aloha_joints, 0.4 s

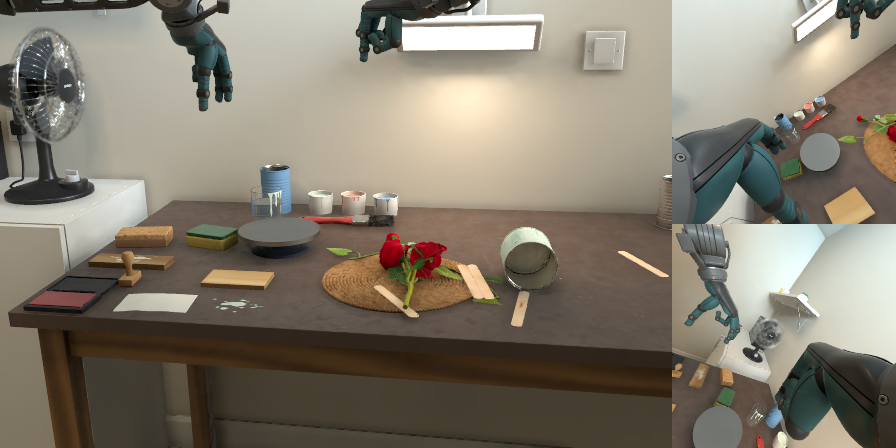R joints 35 55 -51 84 126 -42 -78, 568 -227 399, 20 40 -89, 39 80 45, 0, tips 21 44 80, 18 47 124, 6 43 75, -10 40 66. L joints 41 29 -79 111 9 -82 79, 448 24 338, 1 -1 -100, -100 2 -1, 87, tips 15 4 125, 24 -97 125, 7 -98 125, -10 -40 66. Torso joints 646. Base. Camera -791 -404 502, 94 17 -29, 17 -99 -2
[0.717, 0.507, -1.378, 1.930, 0.156, -1.429, 1.371, 0.91, 0.015, 0.004, 0.125, 0.024, -0.097, 0.125, 0.007, -0.098, 0.125, -0.010, -0.040, 0.066, 0.612, 0.953, -0.888, 1.475, 2.194, -0.730, -1.359, 0.00, 0.021, 0.044, 0.080, 0.018, 0.047, 0.124, 0.006, 0.043, 0.075, -0.010, 0.040, 0.066, 0.646, 0.000, 0.000, 0.000]

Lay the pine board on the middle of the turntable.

[0.725, 0.507, -1.379, 1.937, 0.164, -1.436, 1.372, 0.91, 0.015, 0.005, 0.124, 0.024, -0.098, 0.125, 0.007, -0.098, 0.125, -0.010, -0.040, 0.066, 0.621, 0.962, -0.897, 1.483, 2.198, -0.725, -1.351, 0.00, 0.021, 0.044, 0.080, 0.017, 0.048, 0.124, 0.006, 0.043, 0.075, -0.010, 0.040, 0.066, 0.628, 0.000, 0.000, 0.000]
